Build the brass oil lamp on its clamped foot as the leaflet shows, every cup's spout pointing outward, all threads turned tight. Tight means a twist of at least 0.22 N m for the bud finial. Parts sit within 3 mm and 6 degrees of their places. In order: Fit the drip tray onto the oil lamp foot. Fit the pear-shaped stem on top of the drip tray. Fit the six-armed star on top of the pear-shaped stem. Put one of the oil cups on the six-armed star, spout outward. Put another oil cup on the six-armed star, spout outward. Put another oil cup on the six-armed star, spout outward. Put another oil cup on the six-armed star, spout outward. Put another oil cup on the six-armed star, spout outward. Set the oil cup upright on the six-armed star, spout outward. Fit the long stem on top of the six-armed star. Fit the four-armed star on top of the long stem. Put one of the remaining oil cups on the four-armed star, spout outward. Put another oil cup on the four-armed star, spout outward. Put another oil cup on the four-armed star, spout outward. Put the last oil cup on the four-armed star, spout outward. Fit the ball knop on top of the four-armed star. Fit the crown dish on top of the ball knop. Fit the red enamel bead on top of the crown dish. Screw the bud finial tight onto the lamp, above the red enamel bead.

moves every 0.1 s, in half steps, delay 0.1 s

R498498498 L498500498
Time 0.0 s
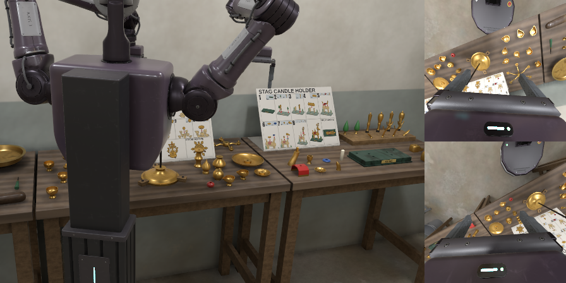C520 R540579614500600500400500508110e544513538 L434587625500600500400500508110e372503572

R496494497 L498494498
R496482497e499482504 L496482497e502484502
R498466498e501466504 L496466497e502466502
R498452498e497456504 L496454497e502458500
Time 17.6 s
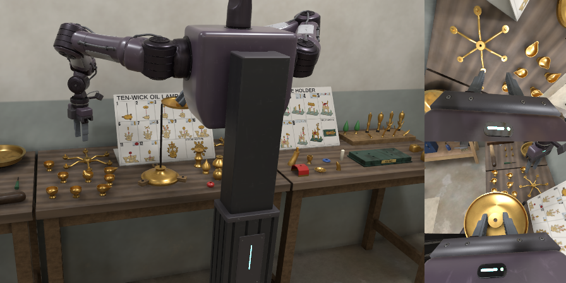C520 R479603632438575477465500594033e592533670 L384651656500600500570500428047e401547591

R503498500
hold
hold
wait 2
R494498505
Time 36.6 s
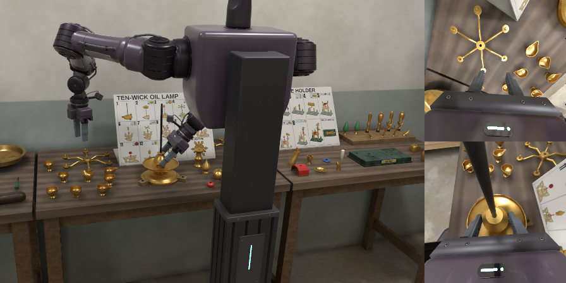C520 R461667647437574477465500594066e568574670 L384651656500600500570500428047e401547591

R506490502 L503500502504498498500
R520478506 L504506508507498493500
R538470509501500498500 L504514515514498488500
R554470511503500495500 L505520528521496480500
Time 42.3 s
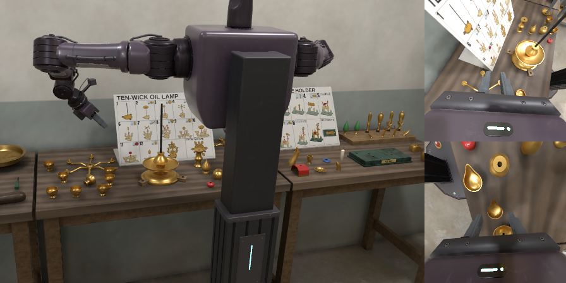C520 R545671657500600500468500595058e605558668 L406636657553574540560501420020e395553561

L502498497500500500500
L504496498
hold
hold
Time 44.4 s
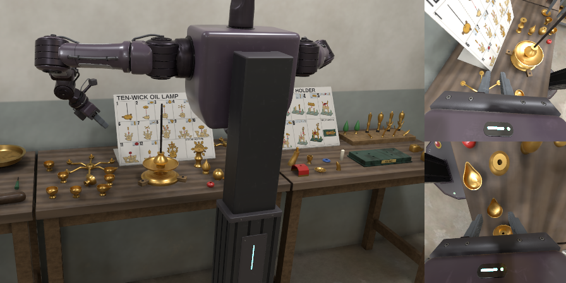C520 R546671657499600500467500594058e606558669 L408636656553574541560500420020e396553560

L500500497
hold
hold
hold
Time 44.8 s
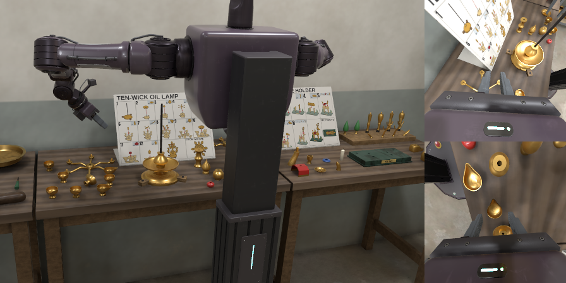C520 R545670657500600500467500594058e606558669 L407637656553574541560500420020e396553560

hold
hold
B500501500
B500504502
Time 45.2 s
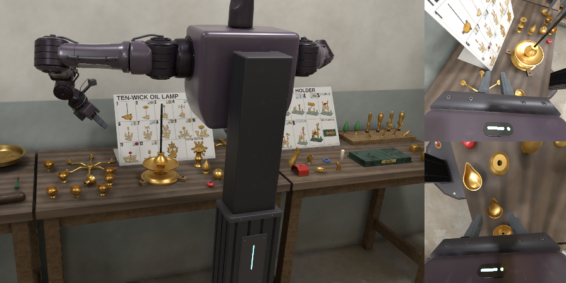C520 R546671657500600500467500594058e606558669 L407636656553574541560500420020e396553560

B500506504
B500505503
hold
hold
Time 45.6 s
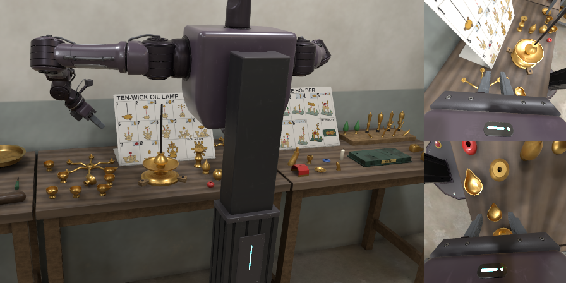C520 R543670656500600500466500594058e603558669 L404637654553574541561500421020e394553559

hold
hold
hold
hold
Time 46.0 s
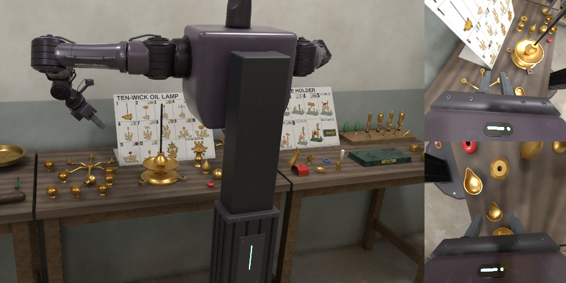C520 R543671656500600500467500594058e603558669 L405636654553574541561500421020e394553559

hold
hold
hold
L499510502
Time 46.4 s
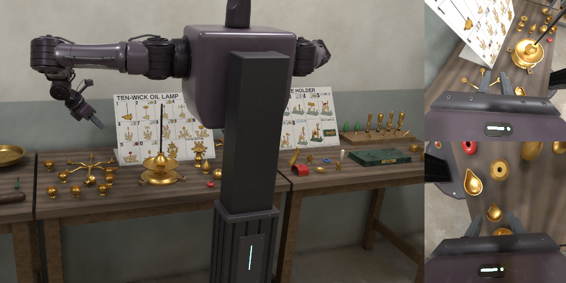C520 R543670656500600500467500594058e603558669 L404637654553574541561500421020e394553559

L491526506500498500500
L483548510500496500500
L474566516500494500527
L468582521500492500500
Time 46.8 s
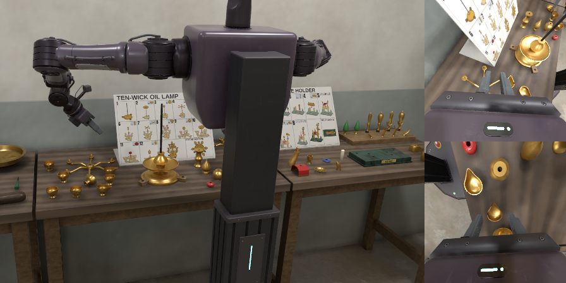C520 R543670656500600500467500594058e603558669 L401645656552574542562500422020e394555562

L465592522502492501500
L470588518500494503500
L476574513499494502500
L487554508
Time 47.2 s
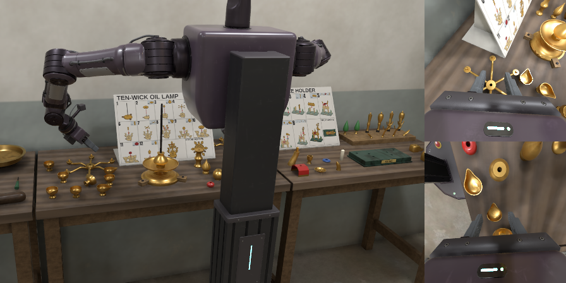C520 R543671656500600500466500594058e603558669 L394664661550574544566500425047e397564574

L496534502
L500516500502498501500
hold
hold
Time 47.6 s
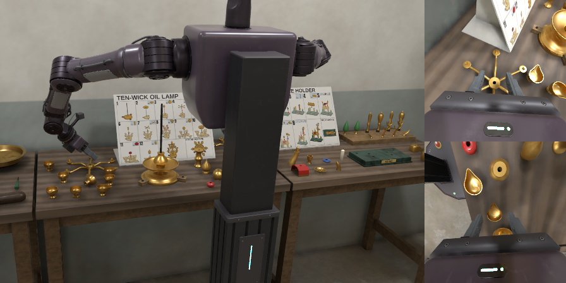C520 R543670656500600500467500594058e603558669 L392671662550574545567500426047e399570580

hold
hold
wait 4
L499510494
L497524493
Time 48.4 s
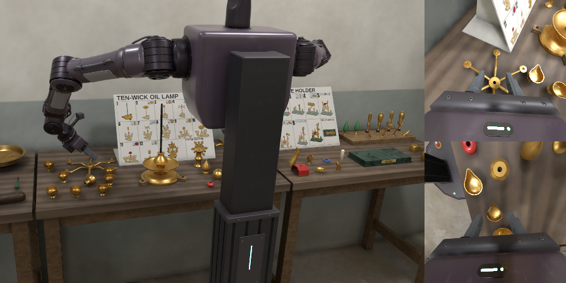C520 R543670656500600500467500594058e603558669 L392671662549574545567500426047e399570579

L499532494
L502532497
L502528497
L503518500
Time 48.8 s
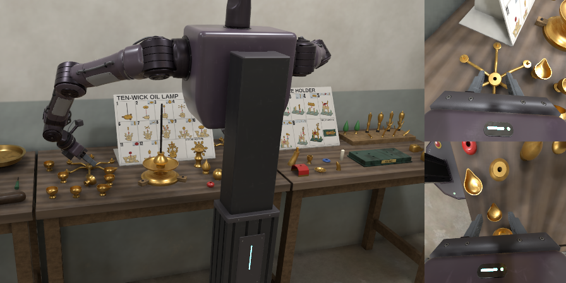C520 R543671656500600500467500594058e603558669 L392679661550574545567500426047e402575582

hold
L504500498
L502498497499500502473
hold
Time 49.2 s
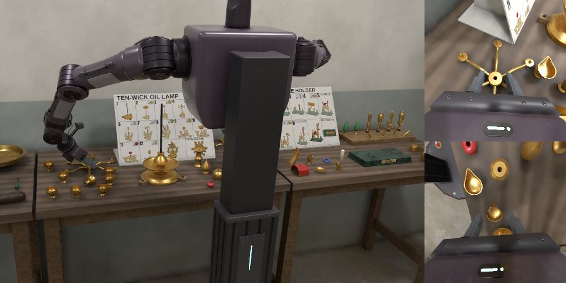C520 R543670656500600500467500594058e603558669 L392681661549574545567500426047e403577584

hold
hold
hold
hold
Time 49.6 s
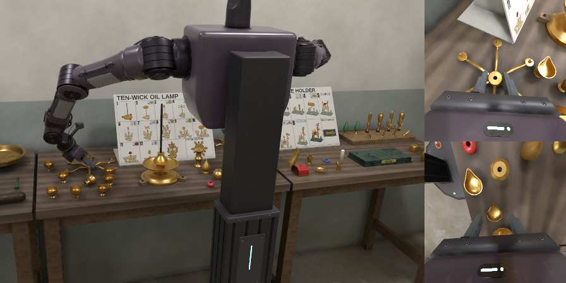C520 R543671656500600500467500594058e603558669 L391681661549575545567500426033e403577584

hold
hold
L497482505
L489462509
L485430507
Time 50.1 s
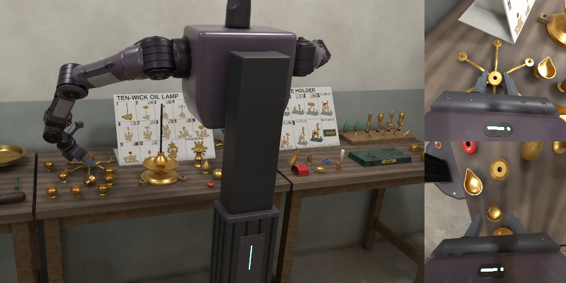C520 R543671656500600500467500594058e603558669 L391679661549575545567500426033e403577584

L490404497
L501388488503502500500
L518386481501504498500
L544392480501508498500
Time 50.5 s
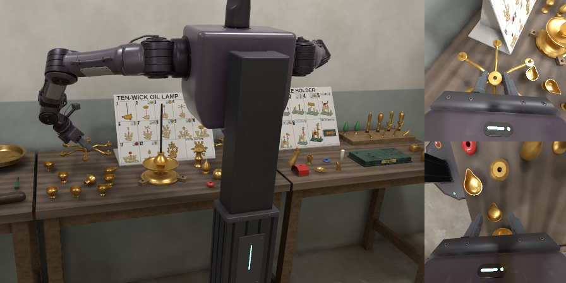C520 R543670656500600500467500594058e603558669 L389659661549575544567500426033e397564577

L569398483501512498500
L585408485500514500500
L594412486500516500500
L599416485501518498500
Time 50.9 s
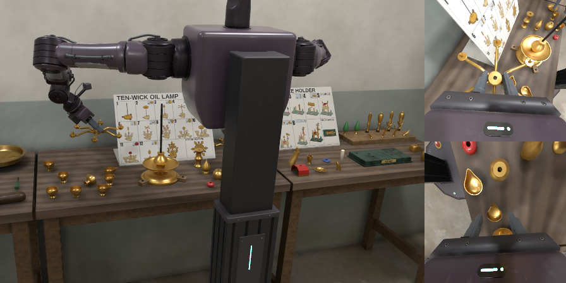C520 R543671656500600500467500594058e603558669 L404639657552575540560500420033e394554564

L599420485501518498500
L599422485501516498500
L600422488501516498500
L603424487498518499500
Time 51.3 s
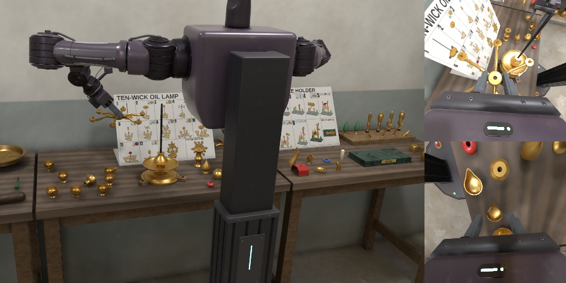C520 R543670656500600500467500594058e603558669 L425622654557575534550500413033e394550557

L603426487500518500500
L597428488501516498500
L585436487501514498500
L564450489501512498500
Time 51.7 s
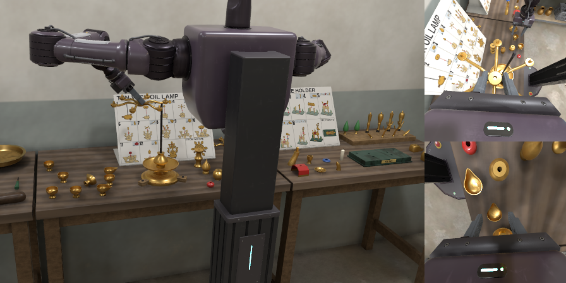C520 R543671656500600500467500594058e603558669 L446607652561575526539500408033e394548557

L542466493501508498500e501486516
L522482496
L507492497500502500500
L501496498
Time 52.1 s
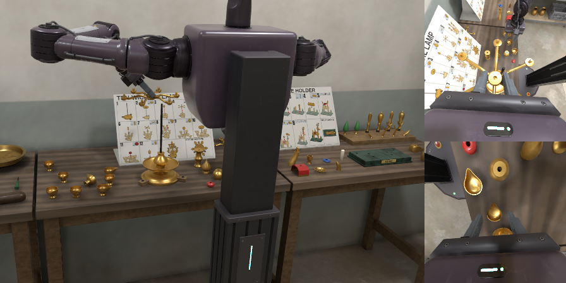C520 R543671656500600500467500594058e603558669 L453602651562575523535500406033e394545559

hold
hold
hold
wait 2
L516498494
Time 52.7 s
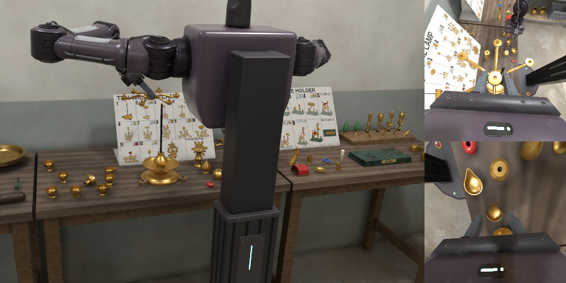C520 R543671656500600500467500594058e603558669 L453602651562575523534500406033e394545560

L531498491501498498500
L544500487
L547502487500498500500
L537504490
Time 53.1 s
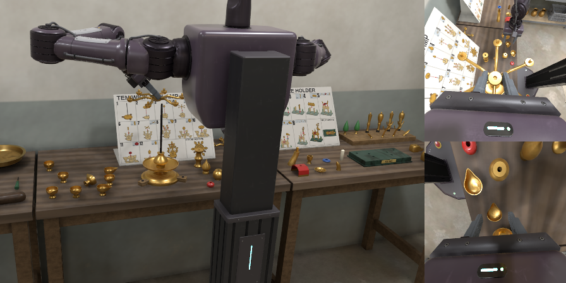C520 R543671656500600500467500594058e603558669 L460603649562574524535500407033e394546559

L520504492
L508504496
L502504497
L501504498
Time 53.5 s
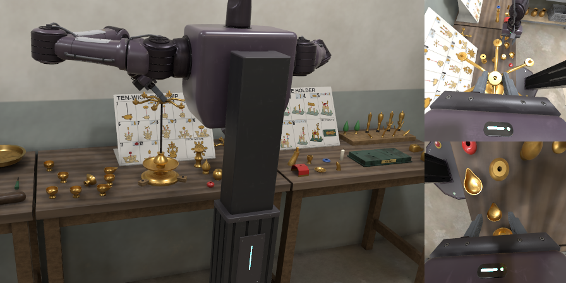C520 R543671657500600500467500594058e603558669 L464605648562575524536500407033e394546560

L501506498
L502508497
L502508497
L501502498
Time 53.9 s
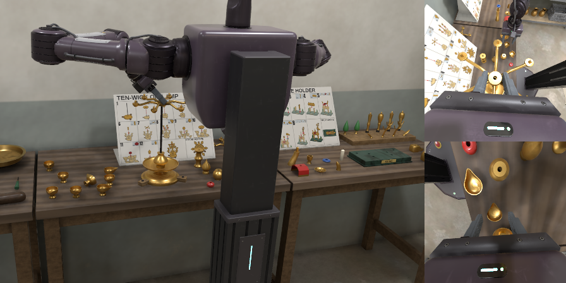C520 R543671656500600500467500594058e603558669 L464607648562575524536500407033e394547560

hold
hold
hold
L501508498
L501524498
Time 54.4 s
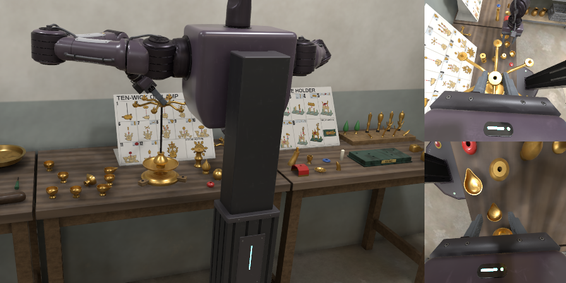C520 R543671656500600500467500594058e603558669 L464608648562574524536500407033e394547560

L501542498
L501556498
L501566498
L502570497e502510518
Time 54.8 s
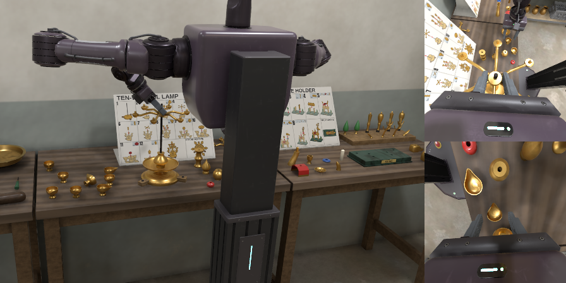C520 R543671656500600500467500594058e603558669 L464619648562574524536500407033e394549562

L502572497
L501572498
L501572498
L501570498
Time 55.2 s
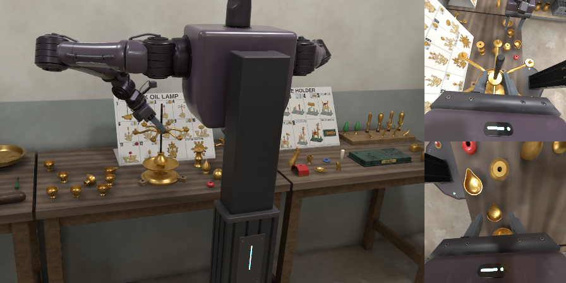C520 R543671656500600500467500594058e603558669 L464636648562574524536500407033e394553566

L501564498
L501556498
L500540497
L500524497
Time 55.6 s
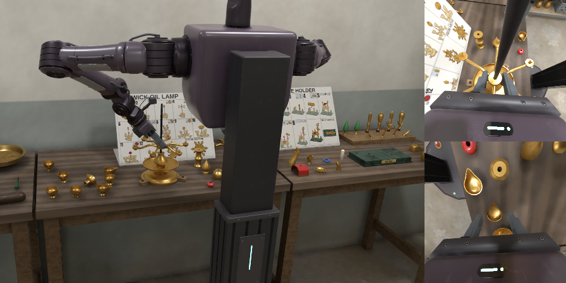C520 R543671656500600500467500594058e603558669 L464650648562574524536500407033e395558571

L501514498
L501510498
hold
hold
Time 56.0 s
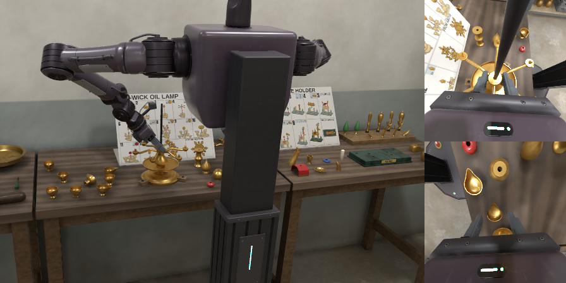C520 R543670656500600500467500594058e603558669 L464654648562574524536500407033e396560573

L501500498500500500510
hold
hold
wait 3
R501500498 L501498496
